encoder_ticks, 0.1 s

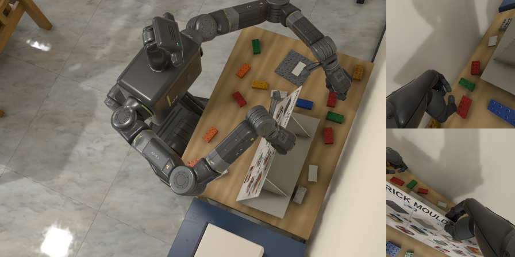R joints 105 12 -71 83 77 -97 58, 512 28 270, -25 2 -97, 95 20 -24, 0, tips 16 38 124, 27 49 124, 6 50 125, -10 41 58, -22 41 53. L joints 57 59 -37 98 65 -73 11, 556 348 108, 0 0 -100, -97 26 0, 1, tips 17 -35 107, 18 -59 108, 7 -44 75, -10 -40 66, -21 -39 60. Torso joints 219. Base. Camera 752 -407 1801, -31 19 -93, 79 59 -15
3245,2188,1244,2992,2929,945,2710,0,16,38,124,27,49,124,6,50,125,-10,41,58,-22,41,53,2695,2722,1625,3159,2788,1223,2176,1,17,-35,107,18,-59,108,7,-44,75,-10,-40,66,-21,-39,60,219,0,0,2048

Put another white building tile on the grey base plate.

3254,2215,1255,3071,2917,940,2757,0,19,71,107,20,36,117,4,32,114,-10,41,57,-21,41,52,2695,2721,1625,3158,2787,1223,2175,1,17,-35,107,18,-59,108,7,-44,75,-10,-40,66,-21,-39,60,219,0,0,2048
